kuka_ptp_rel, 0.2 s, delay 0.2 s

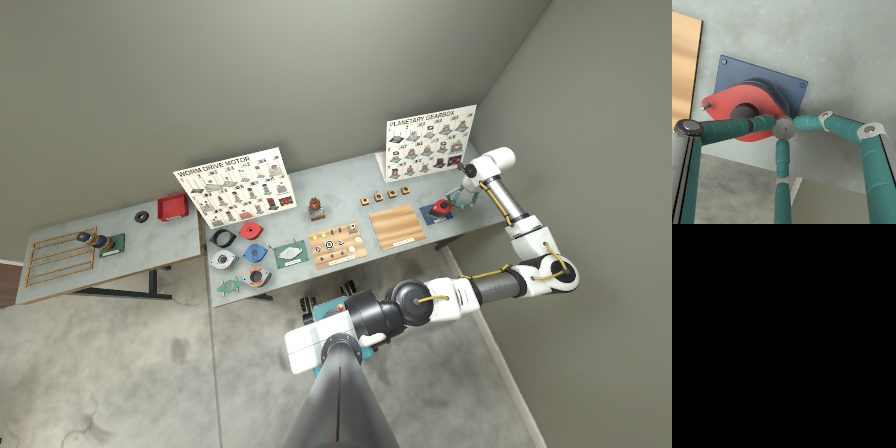R joints 94 103 -90 105 90 -90 108, 343 -676 102, 0 0 -100, -28 -96 0, 21, tips 0 -17 198, 14 10 199, -16 7 199. Torso joints 310. Base. Camera 84 -29 1009, 34 -11 -93, -33 -94 -1

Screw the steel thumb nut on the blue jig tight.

PTP_REL {A1 -0.53, A2 -0.01, A3 0.78, A4 -0.05, A5 0.20, A6 -0.34, A7 -22.35}
GRIP(21.1)
